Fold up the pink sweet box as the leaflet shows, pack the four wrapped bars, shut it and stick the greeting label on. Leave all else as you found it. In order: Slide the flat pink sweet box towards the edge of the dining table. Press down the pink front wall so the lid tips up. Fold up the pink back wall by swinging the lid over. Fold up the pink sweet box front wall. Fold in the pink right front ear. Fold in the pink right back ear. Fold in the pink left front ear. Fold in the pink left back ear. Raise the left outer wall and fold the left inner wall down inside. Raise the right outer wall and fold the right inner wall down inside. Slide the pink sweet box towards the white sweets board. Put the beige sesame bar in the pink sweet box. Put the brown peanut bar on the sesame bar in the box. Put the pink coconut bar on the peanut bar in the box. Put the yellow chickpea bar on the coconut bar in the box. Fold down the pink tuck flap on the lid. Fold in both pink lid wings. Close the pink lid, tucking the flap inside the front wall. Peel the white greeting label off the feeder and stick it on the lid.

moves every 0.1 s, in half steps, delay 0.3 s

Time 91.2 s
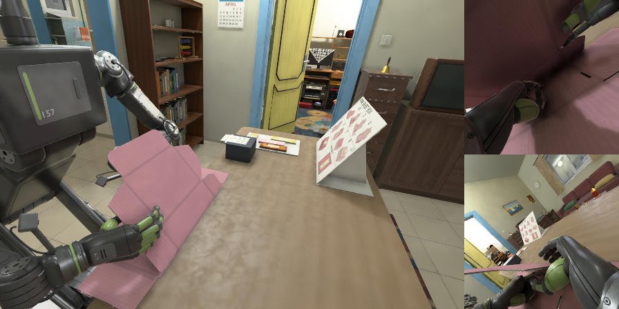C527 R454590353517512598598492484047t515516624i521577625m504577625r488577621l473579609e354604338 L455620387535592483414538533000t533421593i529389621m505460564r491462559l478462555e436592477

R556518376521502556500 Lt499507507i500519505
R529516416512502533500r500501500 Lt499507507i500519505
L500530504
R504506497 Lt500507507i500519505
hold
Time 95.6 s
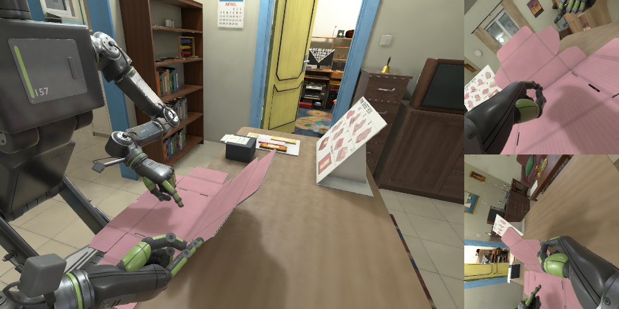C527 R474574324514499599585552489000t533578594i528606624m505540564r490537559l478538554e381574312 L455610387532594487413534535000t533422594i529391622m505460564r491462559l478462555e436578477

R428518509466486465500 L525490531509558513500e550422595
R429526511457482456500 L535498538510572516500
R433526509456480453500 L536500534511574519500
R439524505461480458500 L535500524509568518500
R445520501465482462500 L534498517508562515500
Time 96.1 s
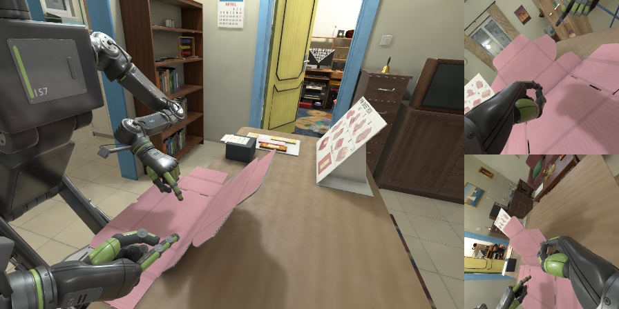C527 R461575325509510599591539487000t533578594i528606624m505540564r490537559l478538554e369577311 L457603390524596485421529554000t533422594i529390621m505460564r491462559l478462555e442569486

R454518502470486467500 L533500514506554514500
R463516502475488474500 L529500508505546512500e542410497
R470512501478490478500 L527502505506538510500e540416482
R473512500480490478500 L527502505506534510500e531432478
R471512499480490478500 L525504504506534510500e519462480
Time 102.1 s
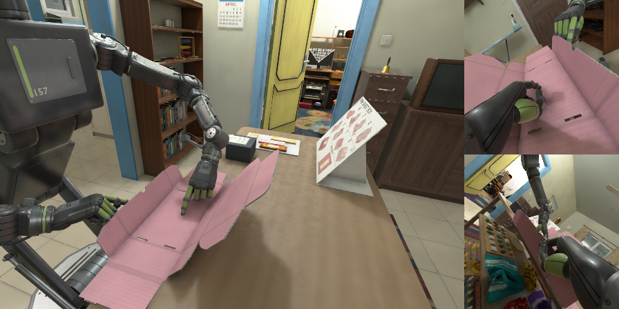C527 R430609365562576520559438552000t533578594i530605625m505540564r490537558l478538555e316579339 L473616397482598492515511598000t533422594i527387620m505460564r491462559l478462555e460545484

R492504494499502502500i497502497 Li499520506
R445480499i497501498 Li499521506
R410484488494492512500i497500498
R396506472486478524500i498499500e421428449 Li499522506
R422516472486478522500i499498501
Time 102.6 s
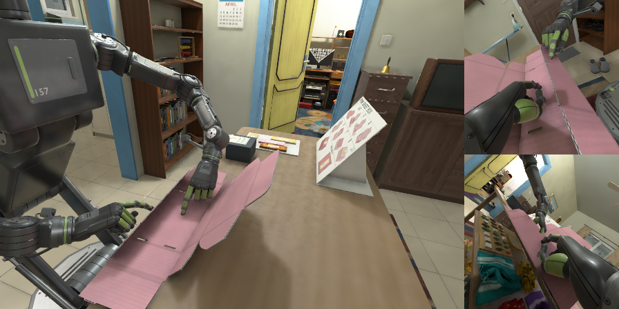C527 R440613361561576521559438552000t533578594i530613619m505540564r490538559l478538555e326583336 L474617397481598492515511598000t533422594i529387620m505460564r491462559l478462555e460545485

R467510486i501498503 Li499523506
Ri502497503 L495532509i499523506
Ri501497503 Li498524506
Ri501499501
Li498525506
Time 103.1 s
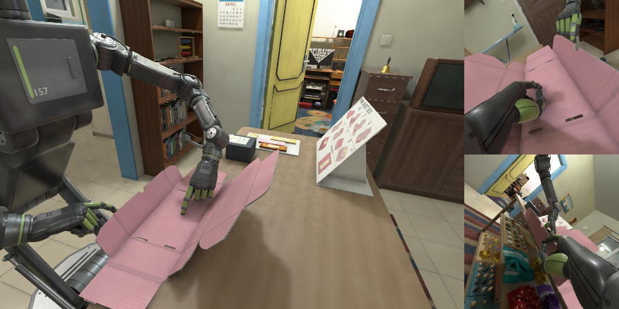C527 R419612357549585521559450563000t533578594i527611619m505540564r490538559l478538555e313572327 L474616397482598492514511598000t533422594i529388620m505460564r491462559l478462555e460545484

R504506493501498503500
R505516469501492507500 Li498525505
R506524445503486513500 Li498526505
R508526432502484514500
R508526432502482514500
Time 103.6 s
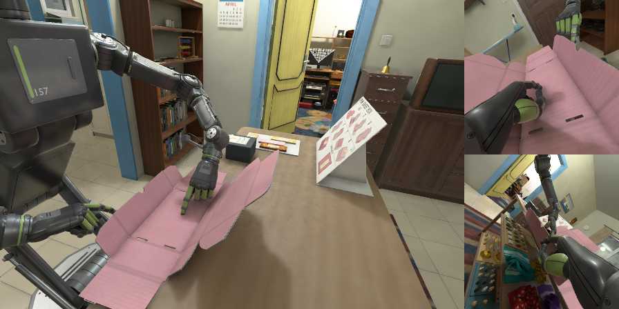C527 R419612356548585521559450563000t533578594i529609621m505540564r490538559l478538555e313572327 L474616397482598491514511598000t533422594i529388621m505460564r491462559l478462555e460545484

R506526436502482514500 Li498525505
R516520438501484516500
R541500447500484518500 Li498526505
R561480459500486518500
R565474477500492513500 Li499526506
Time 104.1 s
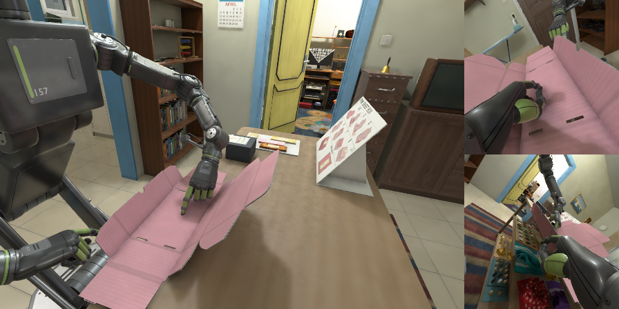C527 R420619340534590529555456571000t533578594i529610621m505540564r490538559l478538555e323570314 L474616396482598491514512598000t533422594i529390621m505460564r491462559l478462555e460545484

R564480494499496506500
R566484511496494503500 Li498526506
R569484524492488503500i499500500
R565488540491482504500
R555494550490480506500
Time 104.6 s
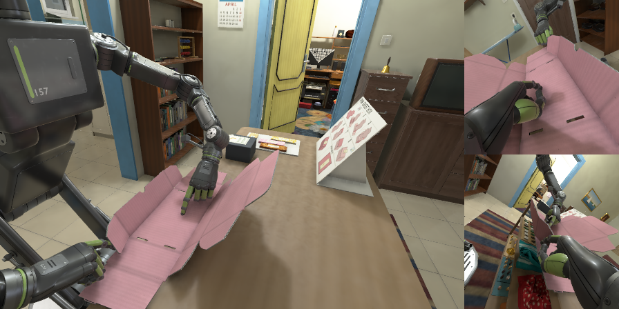C527 R432615331520593531552463577000t533578594i530609621m505540564r490538559l478538555e343571305 L474616396482598491514512598000t533422594i529389621m505460564r491462559l478462555e460545484

R536496552490478506500i499501500
R520494553488478505500 Li497527505
R506498550487478504500i499502500
R496502547487478504500i500503499
R486506540489484504500i501503499
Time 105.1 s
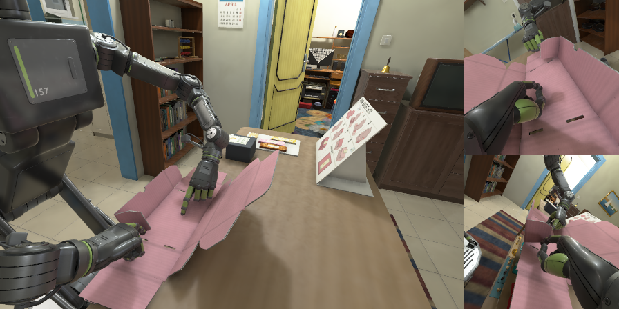C527 R446612342511596526539471587000t533578594i529608622m505540564r490538559l478538555e363573305 L474616396482598491514512598000t533422594i529389621m505460564r491462559l478462555e460545485

R485508530492490503500i501503499
R490508515
R507502499i501501500 Li498527505
R536492478504508500500
R557482453505520498500i501501500
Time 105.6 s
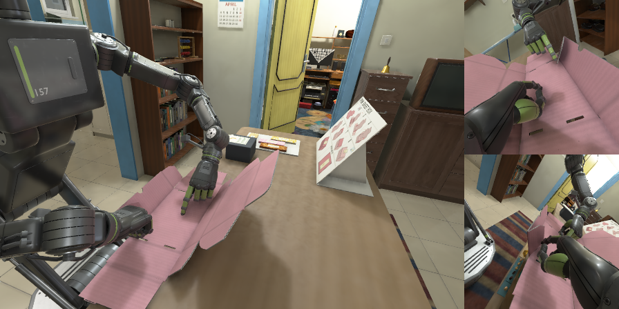C527 R444612353504598517525482595000t533578594i528610621m505540564r490538559l478538555e369573307 L474616396482598491514512598000t533422594i529390621m505460564r491462559l478462555e460545484

R547476421496534496500i501499500
R525476398486544493500
R505488397482546491500i500498500
R497502409484546492500
R496510415484544492500
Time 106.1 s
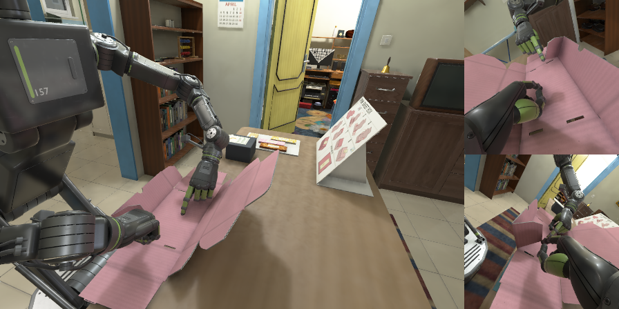C527 R452608344508598517537481591000t533578594i529612621m505540564r490538559l478538555e371571305 L474616396481598491514512598000t533422594i529390621m505460564r491462559l478462555e460545485

R505512424484542492500 Li498527505
R533518452488536494500
R558522473493532496500
R571526484495530497500
R570526491499520497500
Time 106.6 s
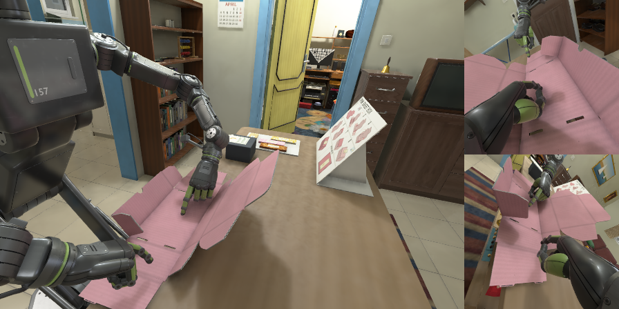C527 R452607318519598496570489570000t533578594i529610621m505540564r490538559l478538555e357567299 L474616396482598491514512598000t533422594i529390621m505460564r491462559l478462555e460545485

R559526507515494501500
R541522521528470503500
R516512522534458504500
R491502522532458503500 Li497527505
R466488523521472499500i502503499 L496534512
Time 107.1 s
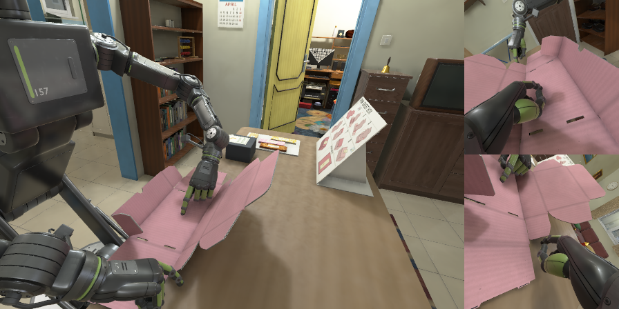C527 R468613315519598494581488557000t533578594i529610621m505540564r490538559l478538555e368571304 L474616396482598491514512598000t533422594i529390621m505460564r491462559l478462555e460545484

R452480527508484497500i502502499 L496532512i496526505
R455482536504488497500
R472486546504490497500 Li496525505
R495486563504490496500i501501500 Li496525505
R514488570506492496500 Li496524505
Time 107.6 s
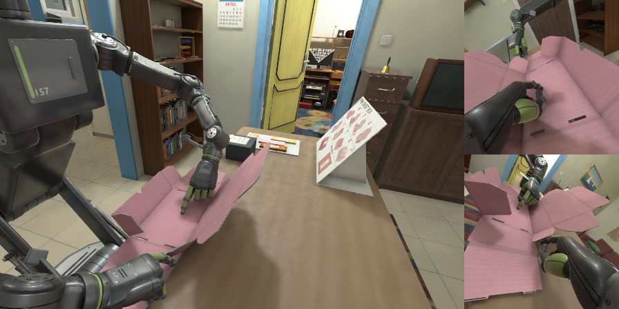C527 R464612321516597519564475572000t533578594i528610621m505540564r490538559l478538555e372570304 L474616396481598491515512598000t533422594i530391622m505460564r491462559l478462555e460545485

R524498564
R530508551
R534516540499498502500
R538520531496500503500 Li496524505
R537524523494504504500
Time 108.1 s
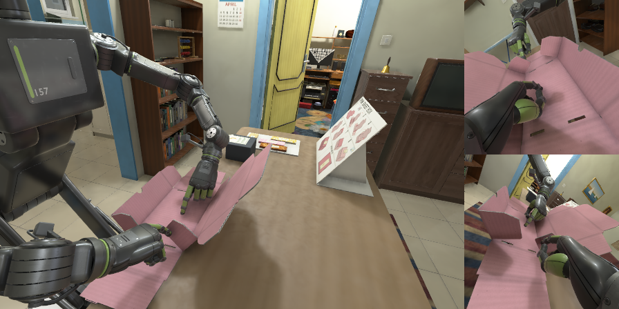C527 R461608337518595525557470576000t533578594i529610622m505540564r490538559l478538555e370573307 L474616396481598491515512598000t533422594i529391622m505460564r491462559l478462555e460545485

R530524515494508504500
R520516505i499501500 Li496523504
R504500502494500504500i499500500
R481470502478492509500
R464450509462486512500
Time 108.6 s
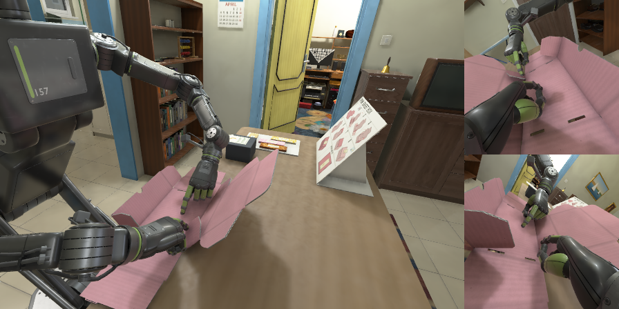C527 R469612345516596521559473576000t533578594i530611621m505540564r490538559l478538555e378575312 L474616396481598491515512598000t533422594i529391622m505460564r491462559l478462555e460545485

R461454520452484511500
R465466534447486511500 Li497522505
R468470542445486510500
R473474540453486510500i500499500
R486486522472492506500 Li497522505
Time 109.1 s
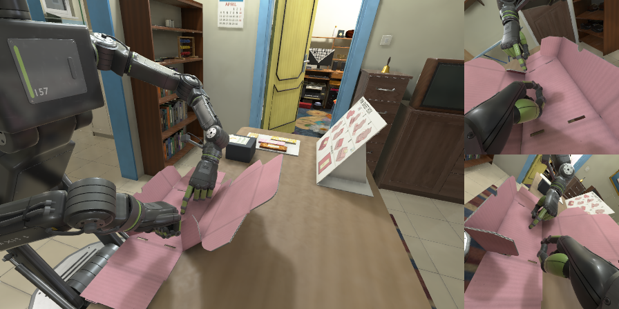C527 R462604347509600498554497584000t533578594i529610621m505540564r490538559l478538555e380570307 L473616396481598491515512598000t533422594i528391622m505460564r491462559l478462555e460545484

hold
hold
hold
hold
hold
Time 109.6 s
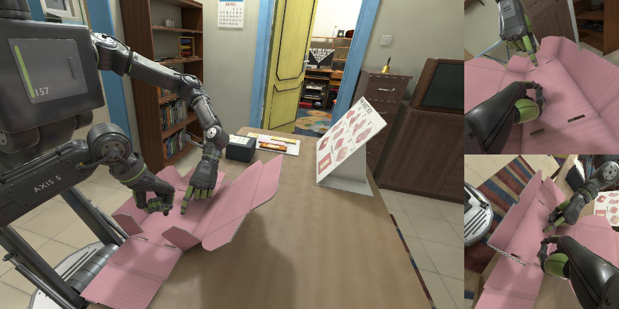C527 R456598353505594466546528584000t533578594i529609621m505540564r490538559l478538555e389567308 L474616397481598491515511598000t533422594i529390621m505460564r491462559l478462555e461545485

R504506500
Li496522505
hold
hold
R505508503 L497512510512502499500
R509514509500498500500 L499494511509502500500
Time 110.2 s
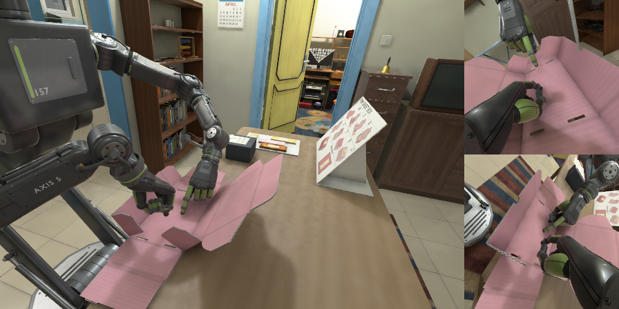C527 R456598353505594466546528585000t533578594i529609621m505540564r490538559l478538555e389567308 L474616397481598491515511598000t533422594i529390621m505460564r491462559l478462555e461545485

R510516512 L503476508507502499500
R509516513501498498500 L505468512503500499500i498516502
R507518517 L506480546496494496500i501496499e484472566
R510518521 L504498585490486488500i502487498e460478605
R513516522 L503508609488484485500i503484497e440480622
R515516523 L502510611485484486500i502488497
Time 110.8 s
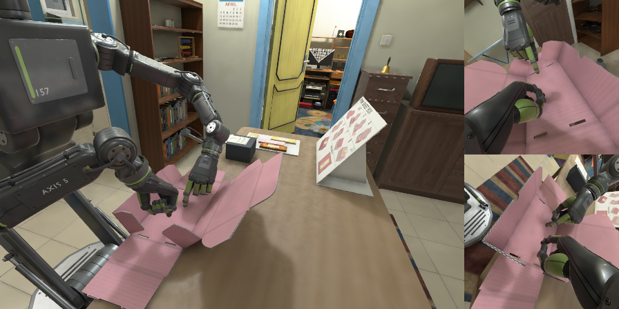C527 R458601356506594467545527585000t533578594i529609621m505540564r490538559l478538555e389568309 L473611399481598493515510598000t533422595i525412626m505460564r491462559l478462555e461542487

R514518521 L504512607487484487500i502490497
R512518520e502514519 L500514606487484487500
R508514511 L484516602486486488500
R504512502 L465520596485488490500
R501512498 L455520594484488492500
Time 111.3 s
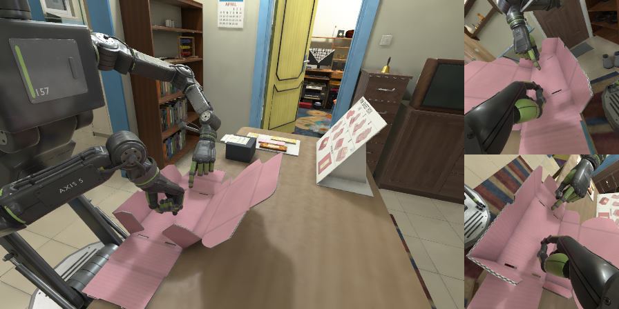C527 R460605362506594467545527585000t533578594i529609621m505540564r490538559l478538555e392570314 L473611425495598480504520598000t533422595i528394623m505460564r491462559l478462555e446539514

R501510498 L456520587484488492500
L459518558489494495500
L460516522495498497500
L458516503496500500500
R502504496 L458516503496500500500
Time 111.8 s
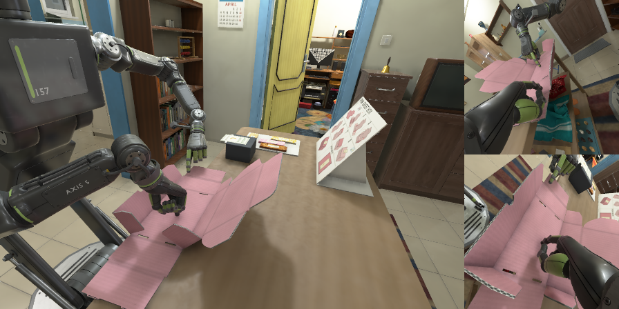C527 R461607363506594467545527585000t533578594i529609621m505540564r490538559l478538555e392572316 L465615450507594466494535594000t533422595i529390622m505460564r491462559l478462555e425533531

L457516505496500500500
L463514506496500500500
L481510502
hold
hold
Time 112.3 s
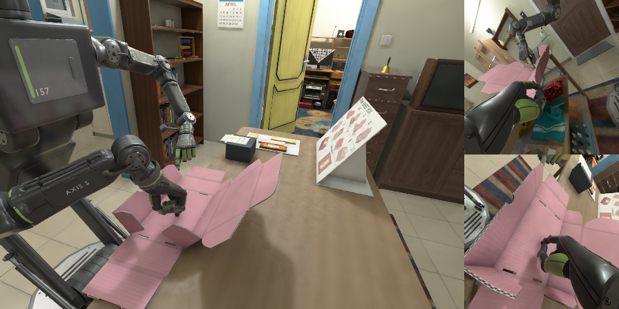C527 R461607363506594467545527585000t533578594i529609621m505540564r490538559l478538555e392572316 L453618454509592461493539592000t533422595i529390622m505460564r491462559l478462555e416533535

hold
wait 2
R501502498 L503504495
hold
hold
L503502495
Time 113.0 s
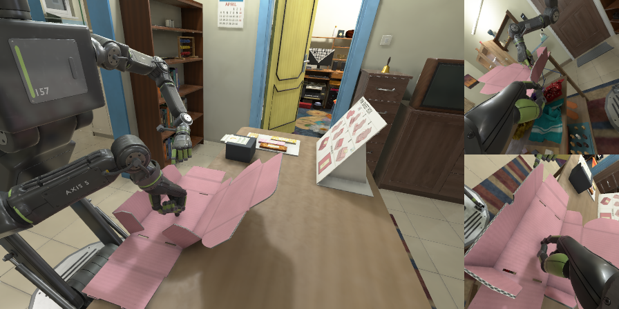C527 R461607363506594467545527585000t533578594i529609621m505540564r490538559l478538555e392572316 L450619455509591460493541591000t533422595i529390622m505460564r491462559l478462555e414534536

hold
hold
R501508498
R501514498
R502518496
R502518496i500501500
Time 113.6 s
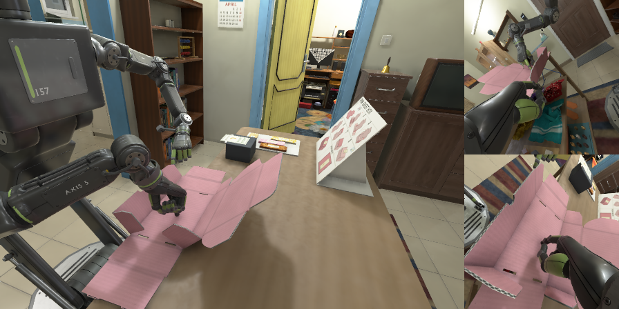C527 R461607363506594467545527585000t533578594i529609621m505540564r490538559l478538555e392572316 L450619454509591460493541591000t533422595i529390622m505460564r491462559l478462555e414534536

R502520496
hold
Ri500503499
hold
Ri500504499
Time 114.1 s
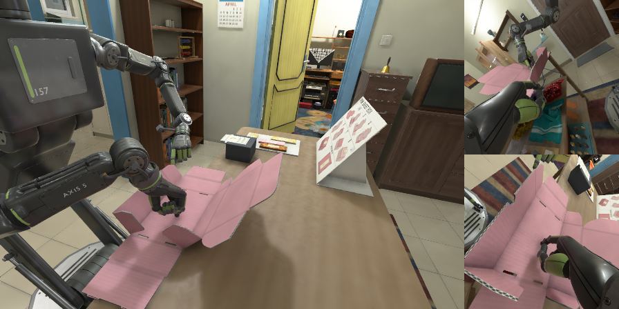C527 R461608364507595469545525586000t533578594i529608622m505540564r490538559l478538555e391572316 L449619454509591460494541591000t533422595i529390622m505460564r491462559l478462555e414534536

R500520496 Le482504504
R500524496i500505498 Le470512505
Le464516504
Ri500506498 Le461522502
Ri500506498 L505504498e456524502
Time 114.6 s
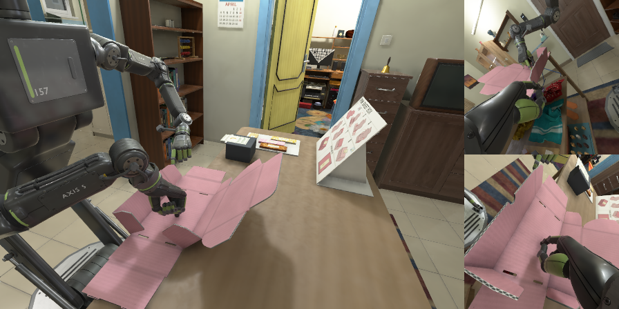C527 R461608364508595470544524586000t533578594i529608622m505540564r490538559l478538555e391572316 L450619454509591460494541591000t533422595i529390622m505460564r491462559l478462555e413535536

R500524496 Le453526501
L504504497e448530496
Ri500507497 Le444536492
Le439542487
R501526498 L503504499e436548481
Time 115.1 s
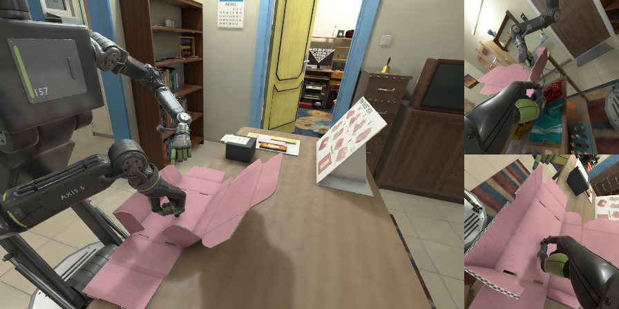C527 R461609363508595471544523587000t533578594i529608622m505540564r490538559l478538555e390572315 L450619454509591460494541591000t533422595i529390622m505460564r491462559l478462555e404543535

Le437548475
hold
R501524498i499508497 Le476506495
L505504498
hold
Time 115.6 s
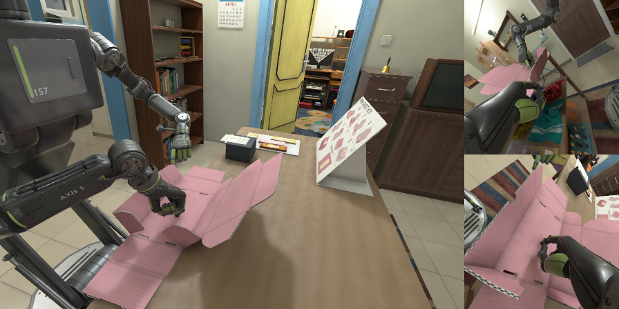C527 R461609363508595471544523587000t533578594i529608622m505540564r490538559l478538555e390572315 L449619454509591460494541591000t533422595i529390622m505460564r491462559l478462555e391556530

hold
L502506474
Ri500509497 L502510452
L502512443498498499500
L507508447497500501500
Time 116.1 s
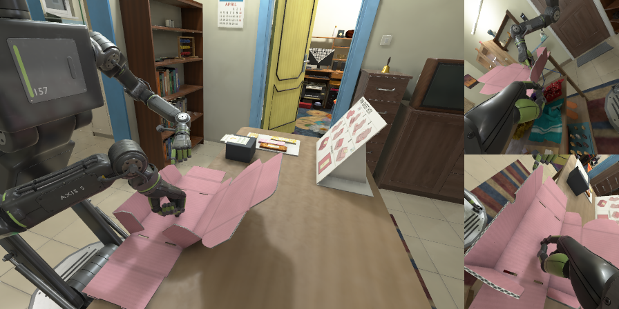C527 R461609363508595471544523587000t533578594i529608622m505540564r490538559l478538555e390572316 L450619454509591460494541591000t533422595i529390622m505460564r491462559l478462555e390557529

R501526498 L535494466503506508500
Ri500506497 L566480484509512513500
L571476484
L560478474503504504500
L550482458504506502500
